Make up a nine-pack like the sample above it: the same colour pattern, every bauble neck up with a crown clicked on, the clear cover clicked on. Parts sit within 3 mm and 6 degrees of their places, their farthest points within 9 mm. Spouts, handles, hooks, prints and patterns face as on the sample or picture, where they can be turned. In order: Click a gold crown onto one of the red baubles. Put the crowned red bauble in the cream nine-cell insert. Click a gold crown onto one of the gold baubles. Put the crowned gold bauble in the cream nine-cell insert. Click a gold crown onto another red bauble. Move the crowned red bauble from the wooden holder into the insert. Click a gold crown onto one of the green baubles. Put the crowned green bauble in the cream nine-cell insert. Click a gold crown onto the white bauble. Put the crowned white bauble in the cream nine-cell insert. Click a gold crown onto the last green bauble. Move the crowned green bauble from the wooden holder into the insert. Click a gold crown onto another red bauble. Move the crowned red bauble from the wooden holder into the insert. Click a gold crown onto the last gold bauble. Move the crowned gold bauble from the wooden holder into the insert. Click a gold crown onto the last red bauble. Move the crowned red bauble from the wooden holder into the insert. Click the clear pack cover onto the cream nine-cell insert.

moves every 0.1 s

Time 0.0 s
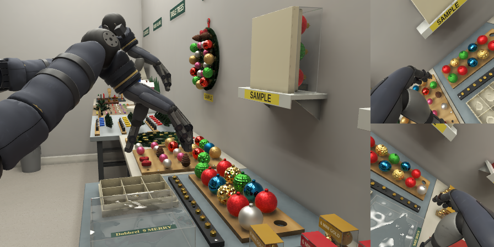C511 R488538411500600500598500519096t515488623i521606624m504606625r487607622l472604602e435528341 L472515509500600500402500481096t515512623i521394624m504394625r487393622l472396602e402500562

hold
R500498500 L500498500
R500492500e500492500 L500492500e500492500
R500485500e500484500 L500485500e500484500
R499478500e500479500 L499478500e500479500
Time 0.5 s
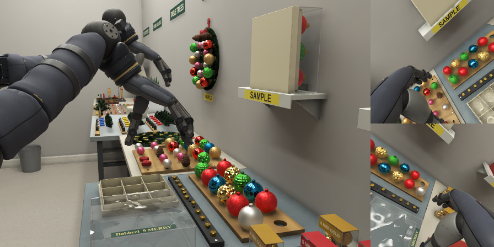C511 R488534411500600500598500519096t515488623i521606624m504606625r487607622l472604602e435525341 L472510509500600500402500481096t515512623i521394624m504394625r487393622l472396602e402496562

R499474500e501477501 L499474500e501477499
R500473500e502476501 L500473500e501476499
R500478500e501479500 L500478500e500479500
R500483500e500482500 L500482500e500482500
R500482500e499482500 L500482500e500482500
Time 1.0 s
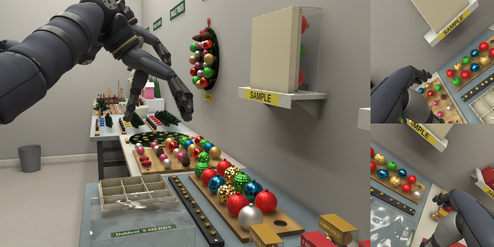C511 R488522411500600500598500519096t515488623i521606624m504606625r487607622l472604602e436513341 L472498509500600500402500481096t515512623i521394624m504394625r487393622l472396602e403485562

R500480500e499480500 L500480500e500480500
R500478500e500478500 L499478500e500478500
R499479500e500479500 L499479500e500479500
R499480500e500480500 L500480500e500479500
R500483500e499481499 L500483500e499481501
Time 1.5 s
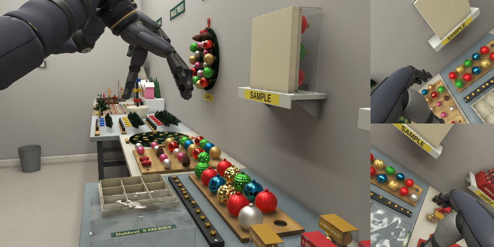C511 R488511411500600500598500519096t515488623i521606624m504606625r487607622l472604602e436502341 L472488509500600500402500481096t515512623i521394624m504394625r487393622l472396602e403474562

R500489500e498485498 L500489500e499485501
L500496500
R500499500
hold
hold
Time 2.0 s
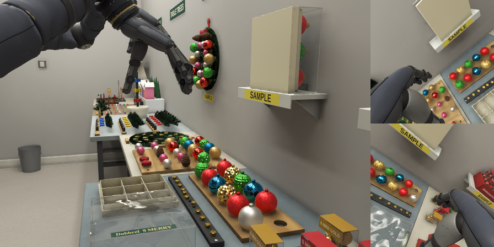C511 R488508411500600500598500519096t515488623i521606624m504606625r487607622l472604602e435498341 L472485509500600500402500481096t515512623i521394624m504394625r487393622l472396602e402470562

hold
B502500498
B512500489
B525499476
R504502499 L505502499 B533499467
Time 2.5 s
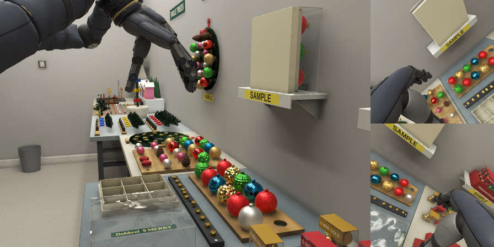C511 R492507406501600500599499515096t515488623i521606624m504606625r487607622l472604602e437498339 L480484504501600500401501485096t515512623i521394624m504394625r487393622l472396602e411470561

B530499472
B517500485
hold
L487494503
R487494502
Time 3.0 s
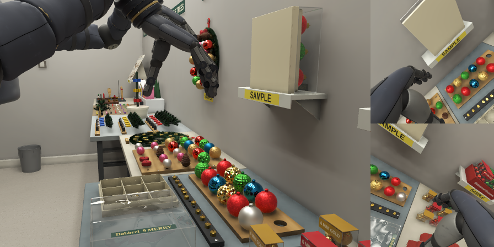C511 R498508401500600500599500511096t515488623i521606624m504606625r487607622l472604602e439498335 L491485499500600500401500489096t515512623i521394624m504394625r487393622l472396602e426470559

hold
hold
hold
hold
hold
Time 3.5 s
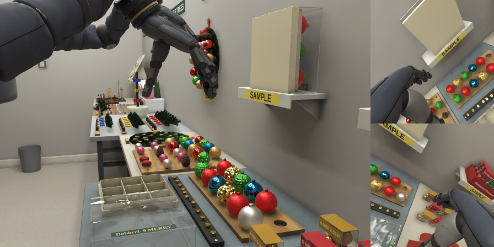C511 R499509401499600500599501511096t515488623i521606624m504606625r487607622l472604602e439498335 L492486499499600500401499489096t515512623i521394624m504394625r487393622l472396602e426470559

hold
L503497506496497501500
L514499513492494503500
L519500517489492504500
L517498518487491504500
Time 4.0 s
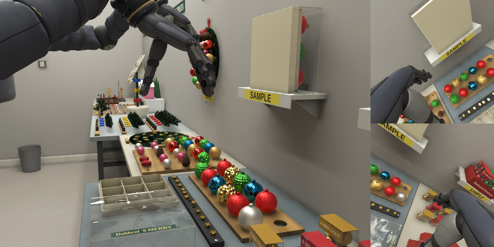C511 R498509401500600500599500511096t515488623i521606624m504606625r487607622l472604602e439498335 L496484504496599487402494481096t515512623i521394624m504394625r487393622l472396602e425471559

L513497517486491504500
R498499500 L511497515487491504500
L512498513487491504500
L513499513487490504500
L512499513487490505500
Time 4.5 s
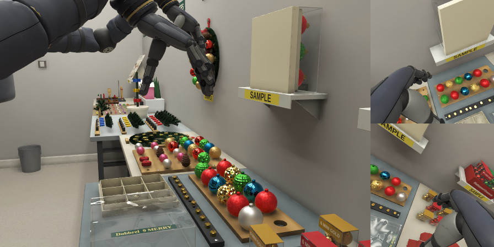C511 R498508401500600500599500511096t515488623i521606624m504606625r487607622l472604602e439498335 L502483511493592462408480467096t515512623i521394624m504394625r487393622l472396602e424474560

L510499513487491505500
L509499512487491504500
L510499512487490504500
L510499512487490504500
L510499511486491504500
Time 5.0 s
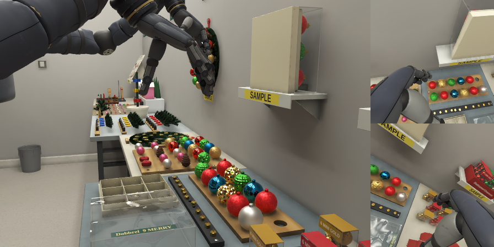C511 R498508401500600500599500511096t515488623i521606624m504606625r487607622l472604602e439498335 L508482517495579439416463459096t515512623i521394624m504394625r487393622l472396602e424476561

L509500511486491504500
L509500511487491504500
L509499511487490504500
L509499511487490505500
L509500511487491505500
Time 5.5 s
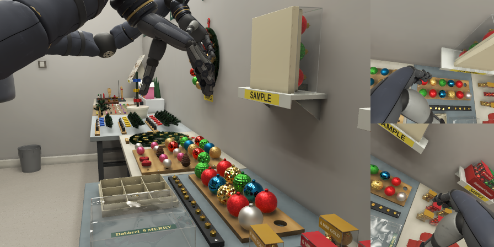C511 R498508401500600500599500511096t515488623i521606624m504606625r487607622l472604602e439498335 L513481522502561421428446457096t515512623i521394624m504394625r487393622l472396602e424478560

L509500511487491504500e500500501
L509500510487491504500
L508499511487490504500
L509500511487490504500
L510500511487491504500
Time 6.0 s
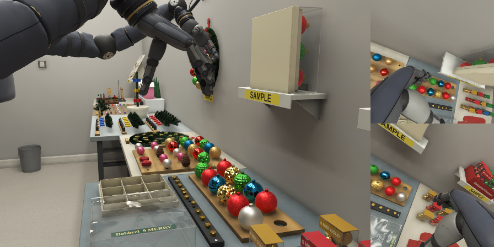C511 R498508401500600500599500511096t515488623i521606624m504606625r487607622l472604602e439498335 L518480528513540409440431460096t515512623i521394624m504394625r487393622l472396602e424480560

L510500511487491505500
L510500511487491505500
L510500512486491504500
L511499513486490504500
L512499514487490504500
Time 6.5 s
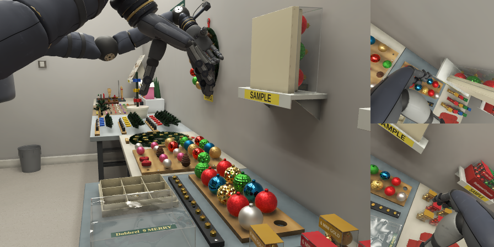C511 R498508401500600500599500511096t515488623i521606624m504606625r487607622l472604602e439498335 L524479534527518405452417471096t515512623i521394624m504394625r487393622l472396602e425481559

L513499514488491504500
L513499513489492504500
L512498512491493503500
L507499507495496502500
hold
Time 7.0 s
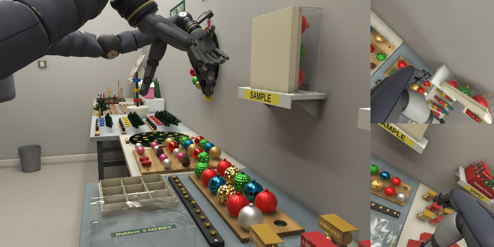C511 R498508401500600500599500511096t515488623i521606624m504606625r487607622l472604602e439498335 L530478540536505407459411479096t515512623i521394624m504394625r487393622l472396602e429479555

L500500500
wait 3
Ri499500500m500493500r500499500
Ri497500500m500467494r500480501l501492504
Ri495500500m501445473r501448487l503463506
Ri495500500m502450457r502438457l507439486
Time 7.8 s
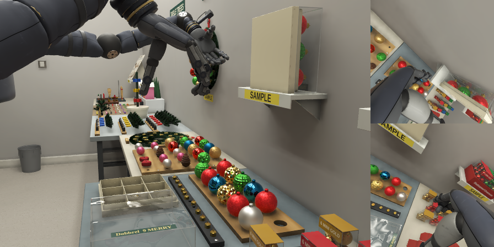C511 R498508401500600500599500511085t515488623i518605624m504570617r488581621l473590608e439498335 L530478540537505407459411479096t515512623i521394624m504394625r487393622l472396602e429479555

Rm502473461r502460447l506448460
Rr502487462l504475456
Rm500498493r501499488l500497475
Rm500500495r500500498l501500492
Rr500500498l501500498
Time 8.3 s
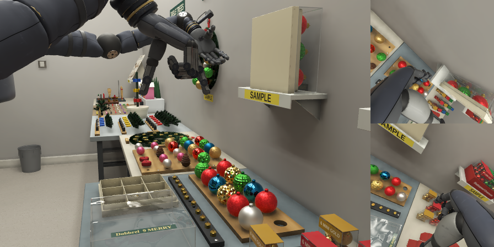C511 R498508401500600500599500511072t515488623i515605624m506543577r490540569l479539564e439498335 L530478540537505407459411479096t515512623i521394624m504394625r487393622l472396602e429479555

Rt500501500i500498501r500500497l500500496
R500502500t500509502i500485502 L496500496502502499500
R499505499500499500500t500513501i500483499 L491500491506505497500
R499507499t500514499i500487496 L487501487510507496500
R499506498500499500500t500511495i500490486 L485500485512508496500
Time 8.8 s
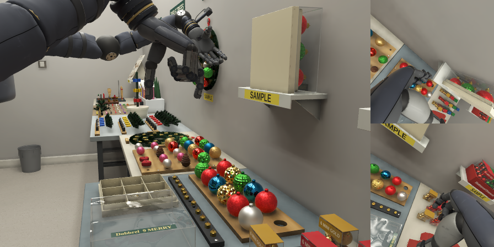C511 R498510401500600500599500512050t515501624i515588623m506544575r490540567l478539560e438499335 L527479537531512406455415474096t515512623i521394624m504394625r487393622l472396602e427481557

R499507498500498500500t500511488i501489484 L486500485513509496500
R499509499500497500500t500511484i501490488 L488500487514510496500
R499511499500497500500t501510487i502490495 L489500487514510496500
R499513498500497500500t501512493i501490499 L490500488513509495500
R499515497500496500500t501510498i501495500 L489500489513509495500
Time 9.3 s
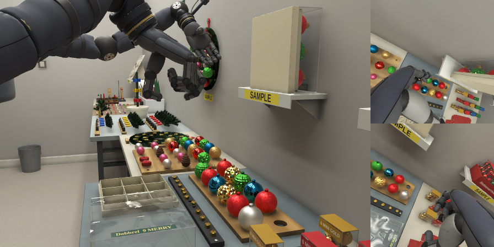C511 R498516400500600500599500516023t516519607i517570608m506544575r490540567l478539560e435501333 L520480529517534407443427463096t515512623i521394624m504394625r487393622l472396602e424481560

R499515497500496500500t501510499i500495500 L489500489513510496500
R499515497500496500500t500500499i501497499m500500499r500500499l500500499 L490500489513510496500e499493502
R499515497500495500500t500507497i502488495m500500497r500500497l501500498 L491500488513509496500
R499515498500494500500t500500501i500499500m500500501r500501500l501500500 L491499489513509495500
R499515498500494499500t500501501m500500501l500500501 L491500489513510495500
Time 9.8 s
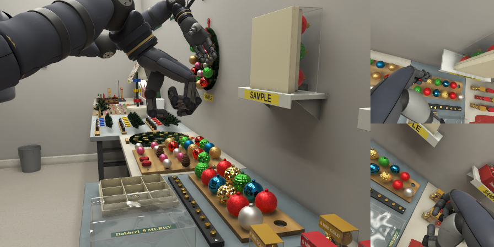C511 R497524398500600500597500525008t517529605i518561605m506543573r490540565l479539559e431503329 L514481523505555417431442457096t515512623i521394624m504394625r487393622l472396602e423479561

R498516498500495499500t501501500i500500501m500500501r500500501l500500501 L491500490514510496500
R498515498500495500500t501511495i502489495m500500497r500500497l500500498 L491500489514509496500
R499515498500494500500t500503499i500497499m500500499r500500499l500500499 L490499488513509496500
R499516497500494500500t500498502i499505502m500500501r500500501l500500501 L490500489513509496500
R499516497500495500500l500500501 L491500489513509495500
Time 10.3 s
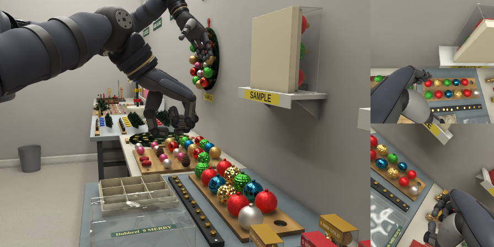C511 R497532397500600500594500535005t517532605i518560606m506543573r490540565l479539559e426505327 L509482518497574433420458457096t515512623i521394624m504394625r487393622l472396602e424477561

R499515497500495500500 L491500489513510495500
R499515498500495500500 L490500489513510496500
R499516498500495500500t500499500 L490501488513509496500
R499515498500495500500 L489501487513509496500
R498514497501496500500 L489501487513509496500
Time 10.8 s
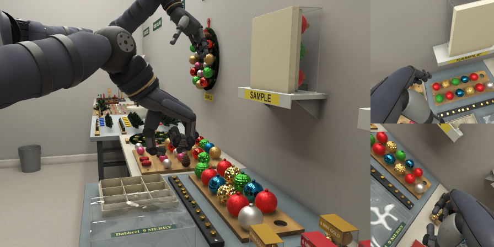C511 R496541396500600499590500544010t518529606i518565607m506543574r490540566l479539559e423507325 L504483513493589455410475464096t515512623i521394624m504394625r487393622l472396602e424475561

R498514498501496500500 L489500487513510495500
R499514498500496499500 L488501487513510495500
R499513498500496499500 L488502487513509496500e501493499
R499510498500497500500 L488502486513509496500
R499508498 L486501485513509496500
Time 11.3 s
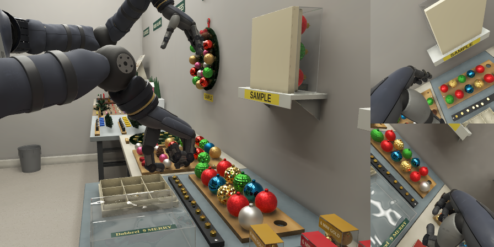C511 R495548395501600500586499550010t518529606i518565607m506543574r490540566l479539559e420507324 L498484506495598479403490476096t515512623i521394624m504394625r487393622l472396602e424472560

R500507499500499500500 L484502484514509496500
R500506499 L485502483512509496500
R500506499500499500500 L486502484510508497500
R499504499 L490502490507505498500
R499502500 L495501496
